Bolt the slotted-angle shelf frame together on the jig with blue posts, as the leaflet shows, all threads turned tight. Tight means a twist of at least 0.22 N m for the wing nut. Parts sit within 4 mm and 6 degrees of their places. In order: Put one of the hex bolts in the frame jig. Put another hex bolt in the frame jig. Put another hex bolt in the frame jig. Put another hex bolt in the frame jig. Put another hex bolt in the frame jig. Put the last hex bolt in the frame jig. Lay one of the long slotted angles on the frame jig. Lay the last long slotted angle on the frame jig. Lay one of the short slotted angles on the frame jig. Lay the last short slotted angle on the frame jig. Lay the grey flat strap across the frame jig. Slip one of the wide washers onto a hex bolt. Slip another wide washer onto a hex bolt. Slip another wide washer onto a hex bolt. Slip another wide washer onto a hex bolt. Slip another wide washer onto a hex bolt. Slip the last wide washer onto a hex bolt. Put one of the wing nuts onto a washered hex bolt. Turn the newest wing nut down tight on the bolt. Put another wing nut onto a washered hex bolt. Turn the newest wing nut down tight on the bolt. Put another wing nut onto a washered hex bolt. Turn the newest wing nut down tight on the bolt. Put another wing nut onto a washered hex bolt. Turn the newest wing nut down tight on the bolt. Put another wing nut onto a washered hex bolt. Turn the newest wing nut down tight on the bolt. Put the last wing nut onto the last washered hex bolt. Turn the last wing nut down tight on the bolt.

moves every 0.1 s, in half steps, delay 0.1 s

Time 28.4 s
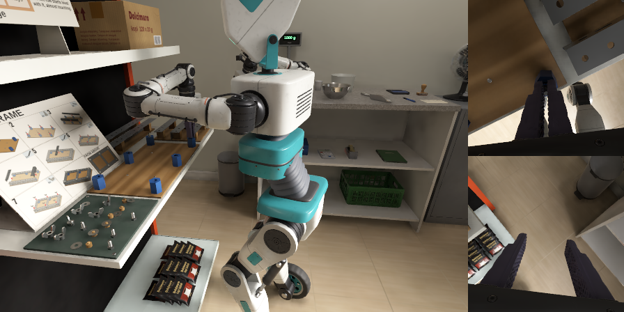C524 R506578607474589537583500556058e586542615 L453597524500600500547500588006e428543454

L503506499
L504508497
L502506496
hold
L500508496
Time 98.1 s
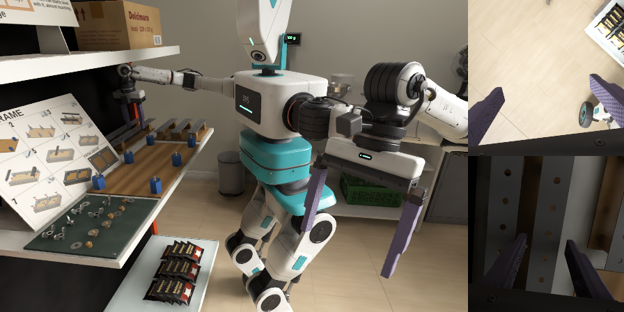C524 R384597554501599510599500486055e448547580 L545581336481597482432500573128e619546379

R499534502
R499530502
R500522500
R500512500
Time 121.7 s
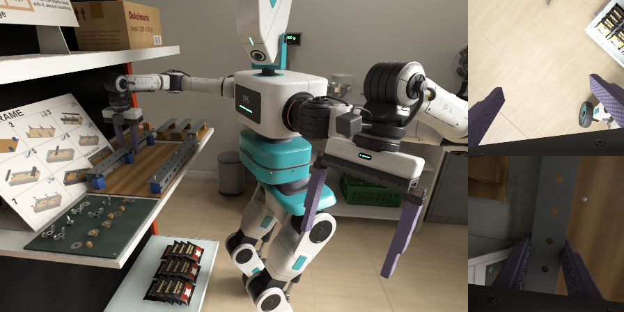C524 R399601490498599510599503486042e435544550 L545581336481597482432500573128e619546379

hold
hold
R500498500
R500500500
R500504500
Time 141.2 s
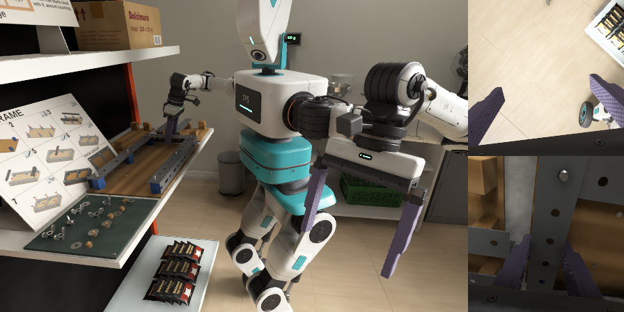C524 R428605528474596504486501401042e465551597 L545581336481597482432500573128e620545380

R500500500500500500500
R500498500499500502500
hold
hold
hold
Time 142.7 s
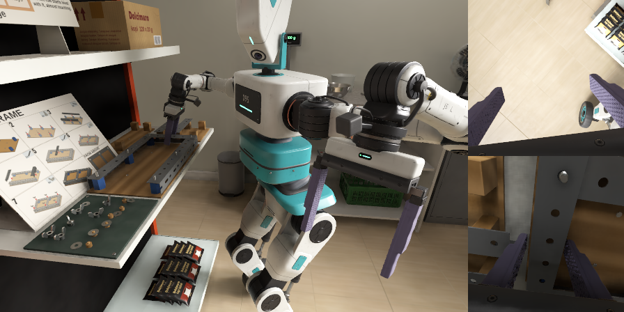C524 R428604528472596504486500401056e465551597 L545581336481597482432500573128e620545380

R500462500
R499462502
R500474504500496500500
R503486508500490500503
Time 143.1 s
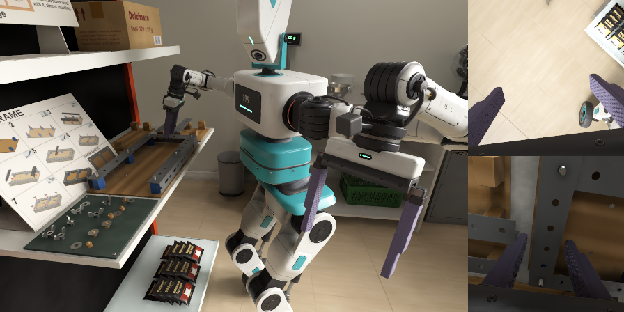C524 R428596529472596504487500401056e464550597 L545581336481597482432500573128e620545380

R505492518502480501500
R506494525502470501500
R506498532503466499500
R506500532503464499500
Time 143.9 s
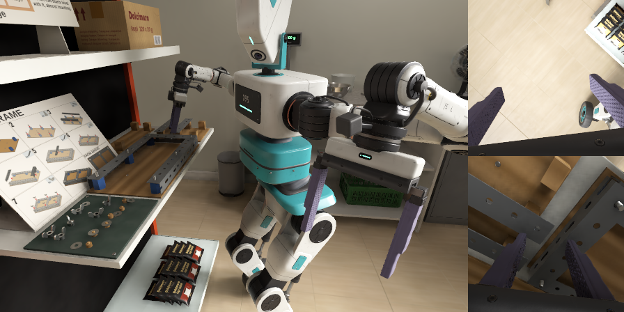C524 R430594540473596496531505405059e482547606 L545581336481597482432500573128e620545380

R506500532508466493500
R506500532509466491500
R506500532509464491500
R506500532511464492500
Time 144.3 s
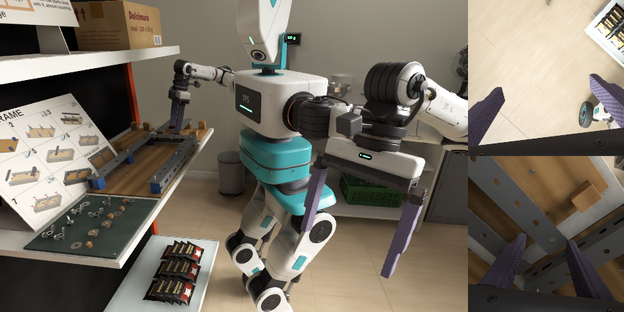C524 R431594547480598496555508417059e488546608 L545581336481597482432500573128e620545380

R506500532511466492500
R505500531510466494500
R506500532510466494500
R507500530511466492500
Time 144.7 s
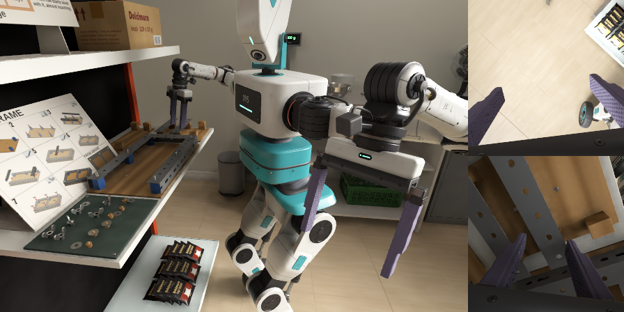C524 R433594554486599498575510435059e491546609 L545581336481597482432500573128e620545380

R506500529510466489500
R506502529511468487500
R507502530511468487500
R506500529510466489500
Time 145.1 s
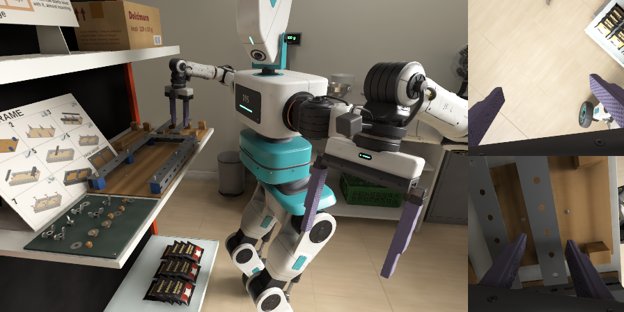C524 R434595561494600503590507457059e491546609 L545581336481597482432500573128e620545380

R506500529508468488500
R506502528508470488500
R505502522506476492500e494506499
R502502514504484495500
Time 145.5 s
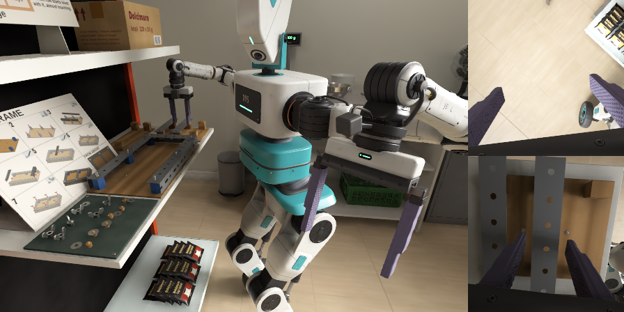C524 R436595567501600508598501479059e490545609 L545581336481597482432500573128e620545380

R501500507
hold
R500500500
hold
R500502500500498500496
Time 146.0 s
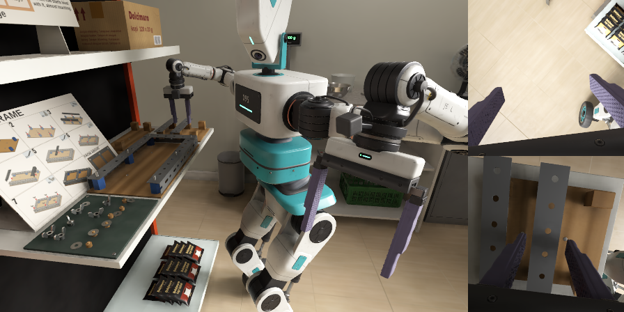C524 R436595568502600510599500484059e490546609 L545581336481597482432500573128e620545380

R500506500
R499514502
R498524504
R500532504500498500500
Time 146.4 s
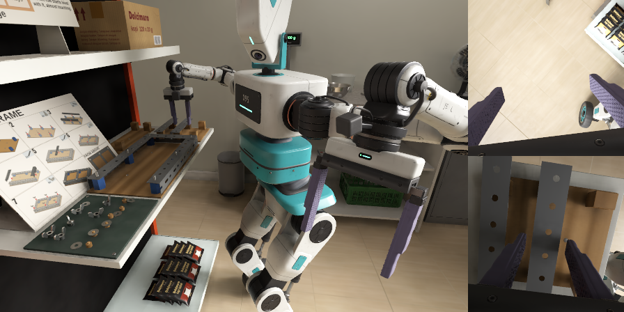C524 R436597568502599510599500485055e490546609 L545581336481597482432500573128e620545380

R501532503
R500530500
R500522500
R500512500
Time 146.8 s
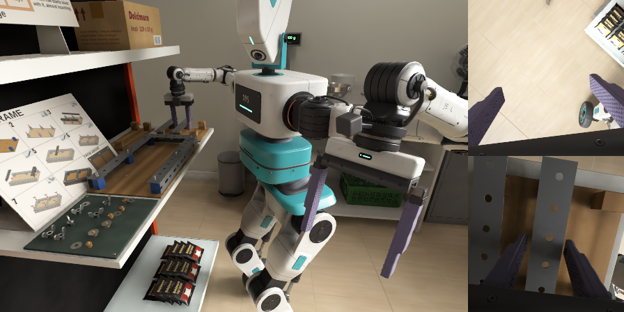C524 R436604569502599510599500486055e492546610 L545581336481597482432500573128e620545380

R500506500
R500502500
hold
R500498500500500500460
R500498500500500500460
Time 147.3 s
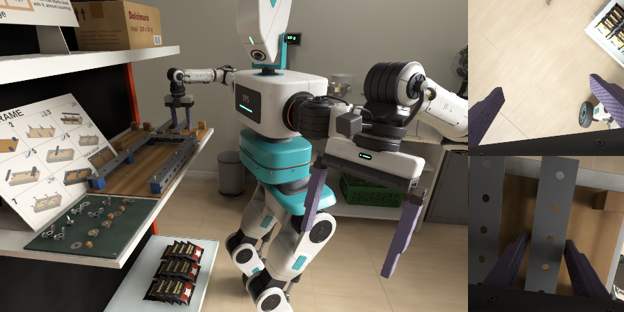C524 R436605569502599510599500486055e492546610 L545581336481597482432500573128e620545380

R500500500500500500460
R500500500500500500460
R500498500500500500490
R500482500501500503490
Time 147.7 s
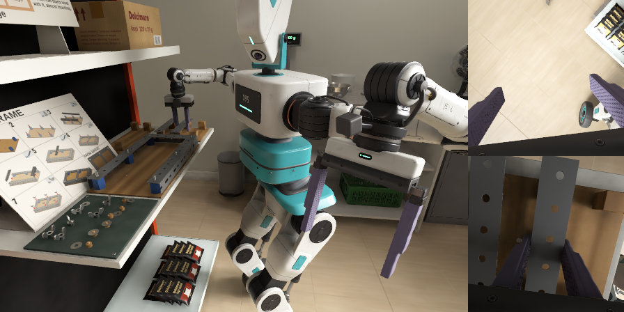C524 R436605569502599510599500486042e492546610 L545581336481597482432500573128e620545380

R498462499502500505490
R497448501501500512500
R496444500501500516500
R496456494501498512500
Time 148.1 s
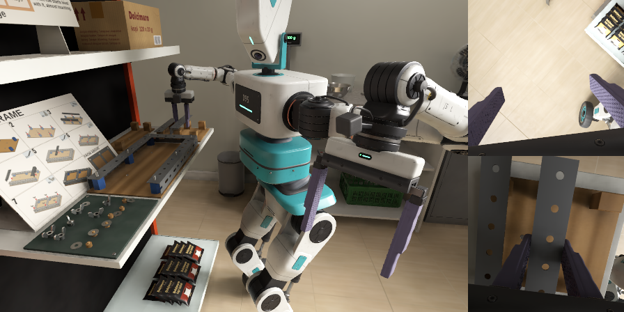C524 R435598569497599511599504486042e493545610 L545581336481597482432500573128e620545380

R500474482502494505500
R499486453500484500500
R501490425500472500500
R501494407501466498500
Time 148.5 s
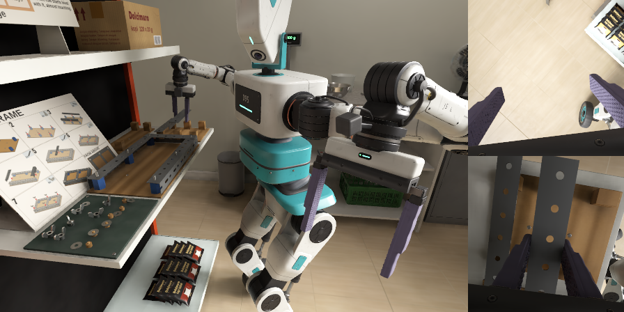C524 R435591564491599511599510492042e491546609 L545581337481597482432500573128e620545380

R502498401500466496500
R500500400499466493500
R499500402500464491500e401508442
R497498403502464492500e404504433
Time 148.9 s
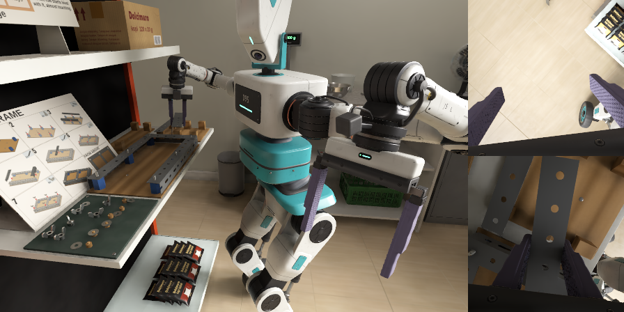C524 R435591543491599509598507517042e471548601 L545581337481597482432500573128e620545380

R495498402502464492500e415494427 Le501498503
R492500403501464494500e429478427
R490498402499464497500e440468428
R489498401498464499500e449460428
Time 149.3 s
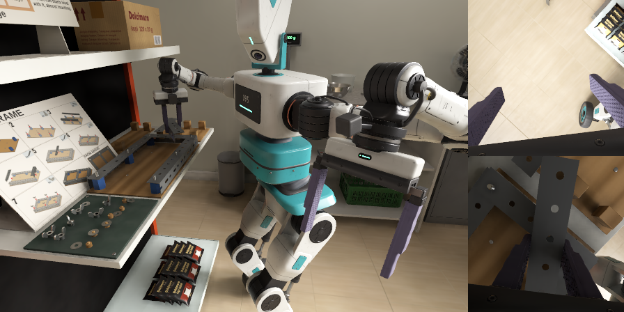C524 R434591522495599509590500544042e452547585 L545581336481597482432500573128e620545380

R487500400500464500500e455456424 Le501504498
R484498401499464502500e462458423
R481498402497464501500e467470421
R480498401497464501500e470482416
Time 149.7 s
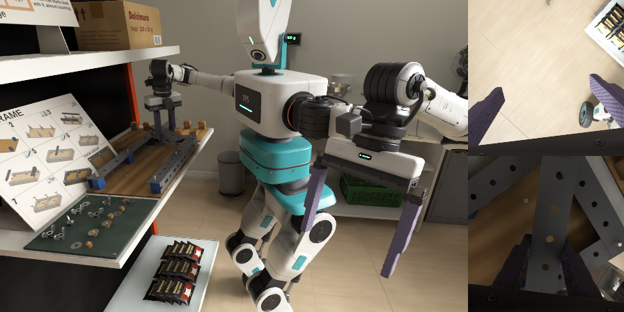C524 R431591500494599509575499567042e442538568 L545581337481597482432500573128e620545380

R479500403497464501500e474492413
R479500403498464499500e479494412
R477498402497464501500
R473498402499464502500
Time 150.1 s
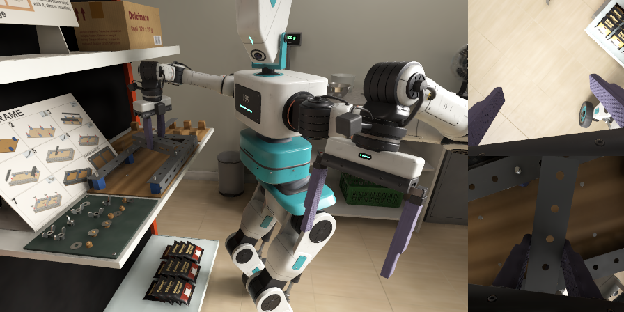C524 R427591479492600506554499584042e436535549 L545581336481597482432500573128e620545380

R472498404499464502500
R470500403497464501500
R472500408497466501500
R477498429497472501500
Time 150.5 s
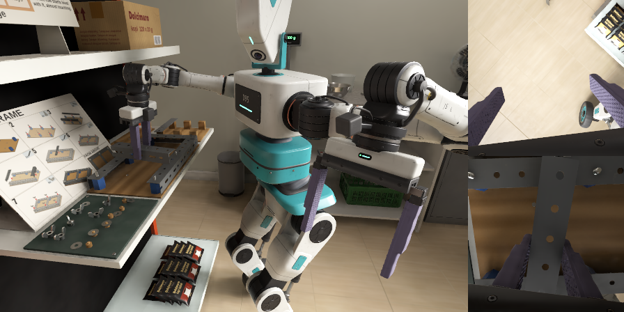C524 R421591457491600504529499596042e434535529 L545581336481597482432500573128e620545380

R483498454499482502500
R490498479499492502500
hold
hold
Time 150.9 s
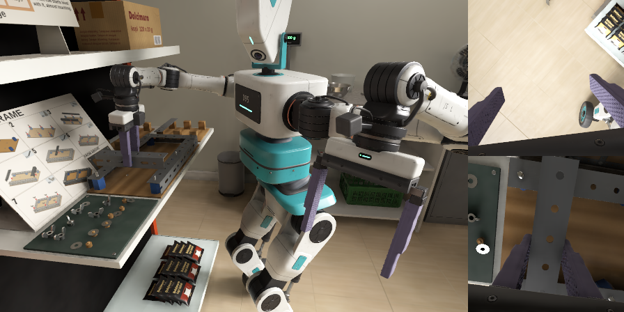C524 R417591446490599502514499599042e436535518 L545581336481597482432500573128e620545380

R500500500498500499500
hold
R499498493
R496496480
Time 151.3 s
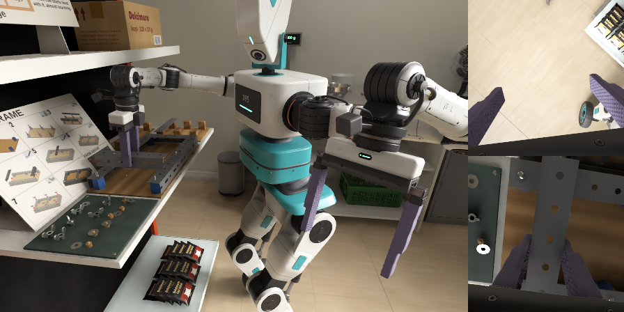C524 R417591446490600501514500599042e436535519 L545581336481597482432500573128e620545380

R493498461
R490502439
R492512440
R494524457
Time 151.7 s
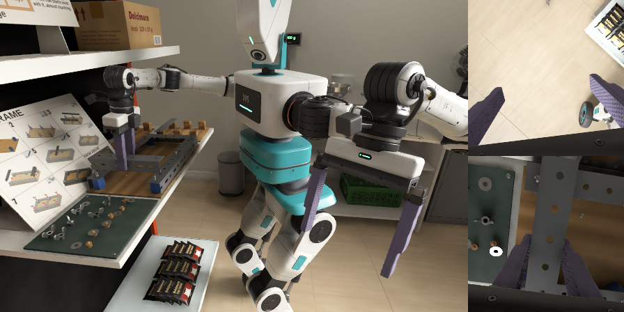C524 R415591438491600502514500599042e438535509 L545581337481597482432500573128e620545380

R495532479
R497536496
R501530503
R503518504
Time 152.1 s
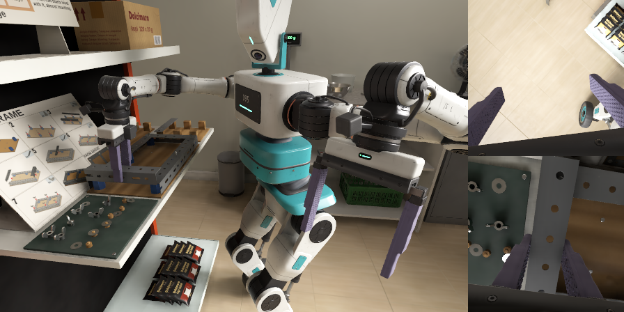C524 R414598432490600501514500599042e440538504 L545581336481597482432500573128e620545380

R501508503
hold
R500500500
hold
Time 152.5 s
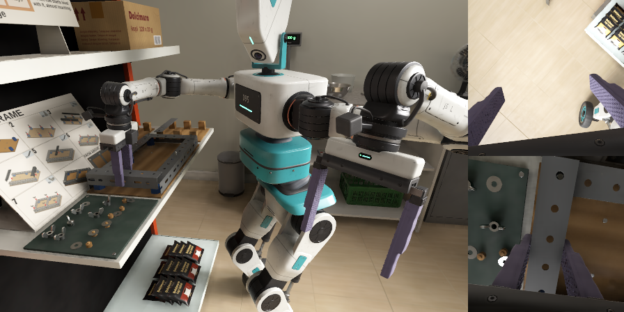C524 R414601433490600501514500599042e439540505 L545581336481597482432500573128e620545380

hold
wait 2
R500502500
R500506500
R500508500
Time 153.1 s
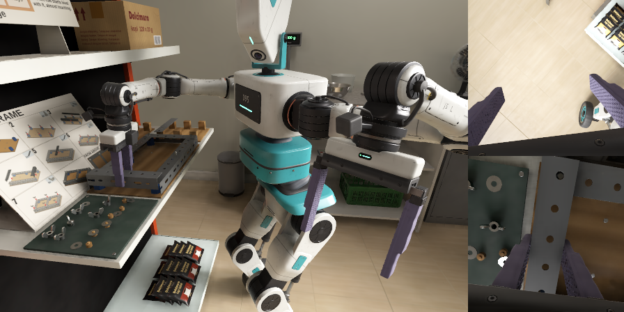C524 R414601433490600501514500599042e439540505 L545581336481597482432500573128e620545380

R500508500
R500508500
R500508500
R500508500
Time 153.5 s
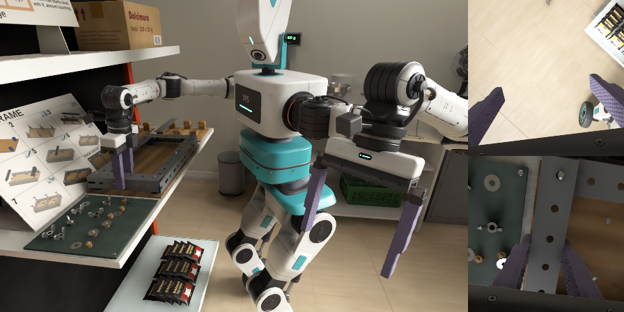C524 R414604433490600501514500599042e439541505 L545581336481597482432500573128e620545380

R500508500
R500508500
hold
R502504501
hold
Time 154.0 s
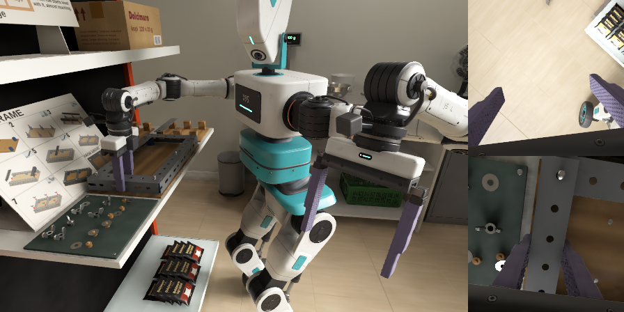C524 R414605433490600501514500599042e439542505 L545581336481597482432500573128e620545380

hold
R500498500
hold
hold
hold
R500500500500500500514
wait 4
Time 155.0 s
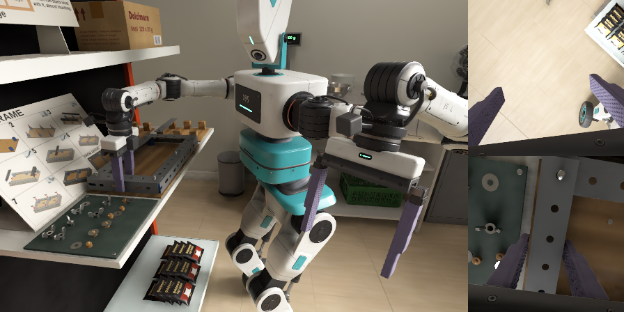C524 R414605433490600501514500599056e439542505 L545581336481597482432500573128e620545380

hold
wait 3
Re499518502
Re498536499
Re500538496
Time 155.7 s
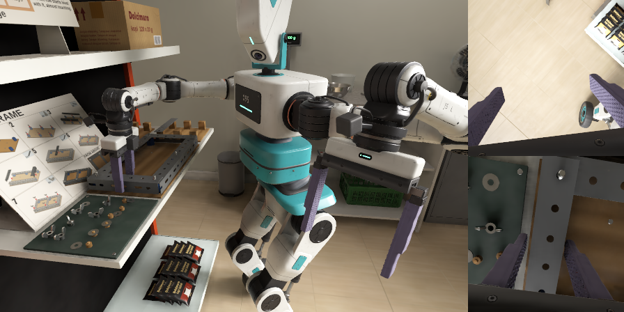C524 R414605433490600501514500599056e439543505 L545581336481597482432500573128e620545380

Re502534496 Le499508497
R500500500500500500500
hold
hold
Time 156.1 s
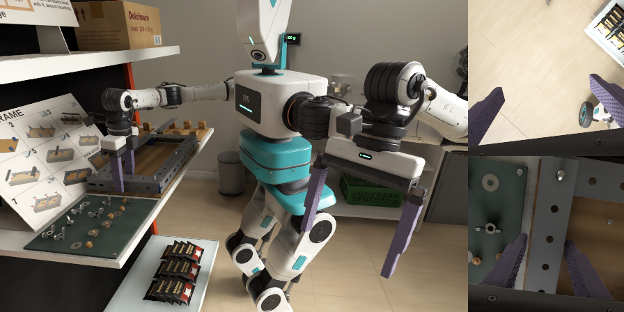C524 R414605433490600501514500599056e439550504 L545581336481596482432500573128e619546380

hold
R500486500
R502470501
R502462501
R499462502
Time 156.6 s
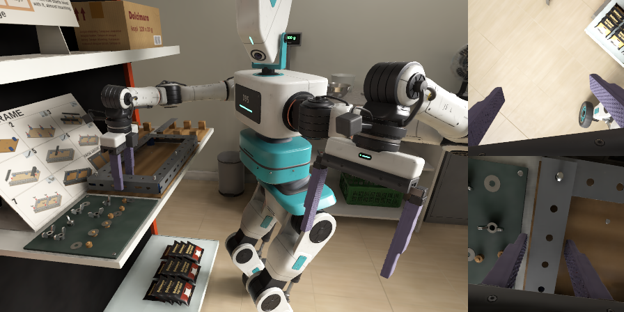C524 R414602433490600501514500599056e439548504 L545581336481597482432500573128e619546380

R500472509499502502500
R501480521500508504503
R500488549500516509500e482488551
R500490573499524515500e476474580
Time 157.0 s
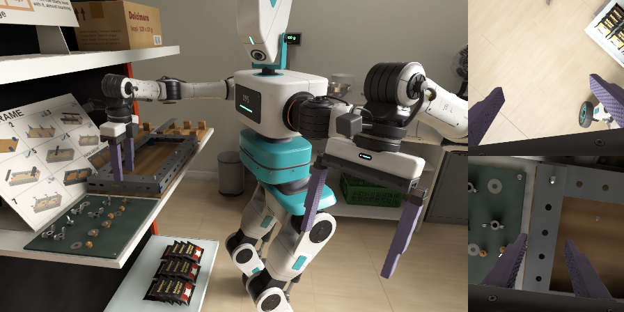C524 R415596435489599501517501599056e438545506 L545581336481597482432500573128e619546380

R500494591496530518500e478474599 Le504494502
R502498597493530519500
R502500597493530519500
R502498597490530520500
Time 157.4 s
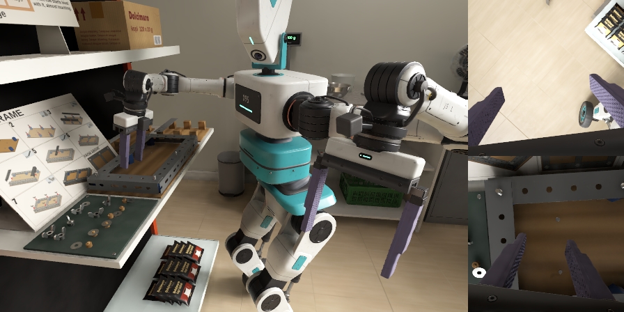C524 R415594453475597501535508593059e434541526 L545581336481597482432500573128e620545380

R501498598488530516500
R500498600484528510500
R499498602481526502500
R499496602478526496500
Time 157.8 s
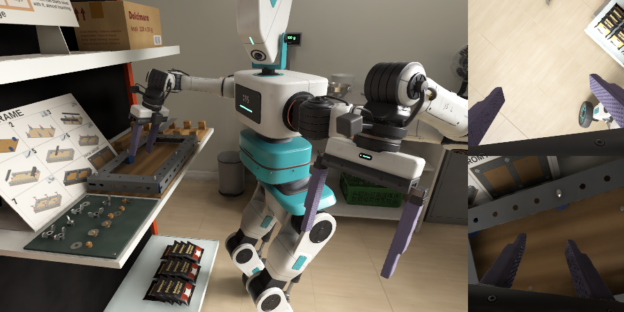C524 R415594475464593498553522582059e435543550 L545581336481597482432500573128e620545380

R501498603475526492500
R502498604476526490500
R501496603476526490500
R501498603473526491500
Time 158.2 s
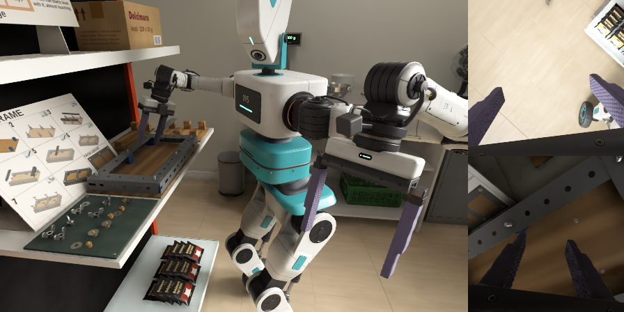C524 R415593497466593488569533565059e446547578 L545581337481597482432500573128e620545380

R500498605472524493500
R500496605474524494500
R500498600476524490500
R501500594478524487500
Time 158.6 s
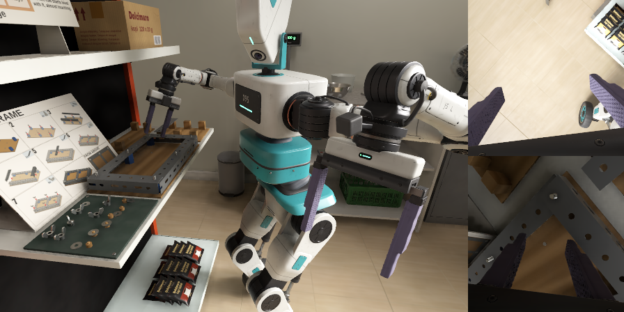C524 R415592520468591475581541543059e471548601 L545581337481597482432500573128e620545380

R500504587482524482500
R501506580485524477500
R500506578488526474500
R500506578491526473500
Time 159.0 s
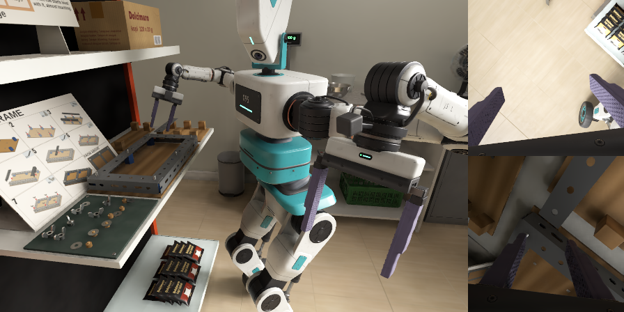C524 R416593539474590466591534521059e490547609 L545581336481597482432500573128e620545380

R501506579491524473500
R501508579491524473500
R500508576494526472500
R500506572496524476500
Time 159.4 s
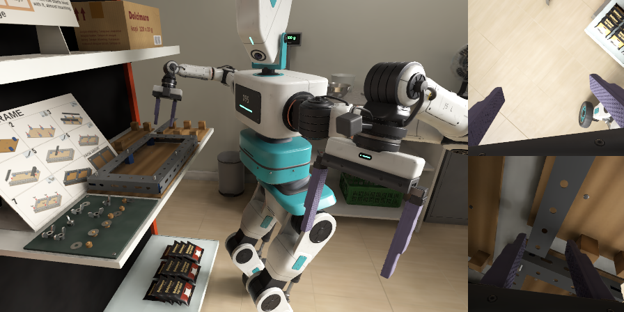C524 R416594556486592462599516501059e493546610 L545581336481597482432500573128e620545380

R500504554498518481500
R500502536500512487500
R500502518501506494500
hold
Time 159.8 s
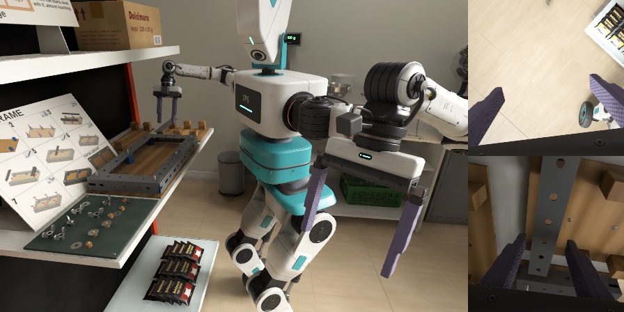C524 R416595568494592461599500487059e492546610 L545581337481597482432500573128e620545380

hold
R500500500500500500500
hold
R500500500500500500496
R497506501
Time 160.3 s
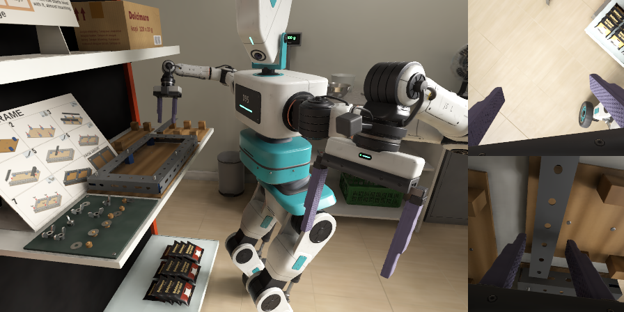C524 R416595569495592461599500486059e492546610 L545581336481597482432500573128e620545380

R496512503
R498522504
R499526502
R499522502502500501500
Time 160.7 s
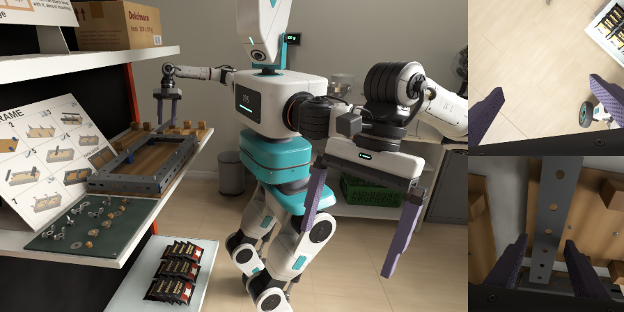C524 R416598569495592461599500486055e492546610 L545581336481597482432500573128e620545380

R500514500
R500506500
hold
R500500500500500500460
